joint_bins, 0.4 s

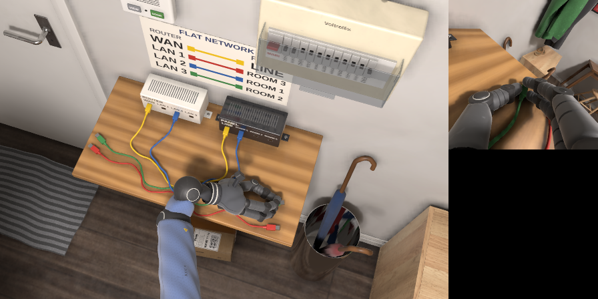R joints -11 55 -21 90 65 -79 120, 498 -896 23, 6 -87 -49, -90 -25 35, 3, tips 0 -14 176, 15 8 177, -15 16 179. Torso joints 922. Base. Camera 34 -766 1432, 40 0 -91, 0 -100 0

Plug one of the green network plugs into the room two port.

127 133 127 133 132 124 125 0 128 131 126 128 125 127 128 125 126 128 128 128 128
